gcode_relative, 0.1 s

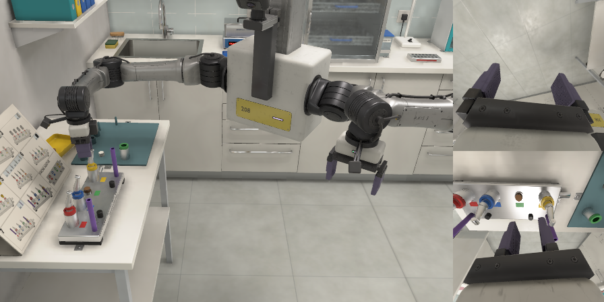R 523 -387 176, -1 1 -100, -72 -70 0, 35. L 399 398 303, 0 0 -100, 0 -100 0, 94. Base. Camera 1210 562 851, -72 -45 -53, -54 84 2

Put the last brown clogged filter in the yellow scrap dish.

T1 G91 G1 X7.2 Y2.5 Z-17.2 A0.1 B0.2 C-3.0 S35.4
